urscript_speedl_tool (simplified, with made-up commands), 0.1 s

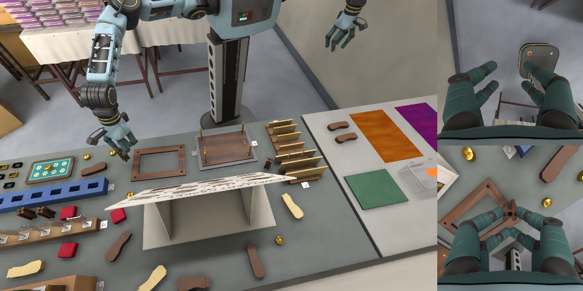R -331 591 402, -6 100 -8, -88 -1 47, 12, tips 19 -14 129, 19 14 129, -19 5 127, -19 -5 127. L 530 510 908, 0 100 0, -91 0 -41, 39, tips 19 28 131, 19 -28 131, -19 -28 131, -19 28 131. Base. Camera 691, 0 82 57, 100 1 0

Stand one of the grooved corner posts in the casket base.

right: speedl(in_tool([-0.119, -0.194, -0.138, 0.09, -0.01, -1.21]), a=5)
right: rq_move(255)
right: set_thumb([0.000, 0.000, 0.000])
right: set_index([0.000, 0.000, 0.000])
right: set_middle([0.000, 0.000, 0.000])
right: set_ring([0.000, 0.000, 0.000])
left: speedl(in_tool([-0.003, 0.001, -0.001, 0.00, 0.00, 0.00]), a=5)
left: rq_move(165)
left: set_thumb([0.000, 0.000, 0.000])
left: set_index([0.000, 0.000, 0.000])
left: set_middle([0.000, 0.000, 0.000])
left: set_ring([0.000, 0.000, 0.000])
set_base([0.000, 0.000, 0.00])
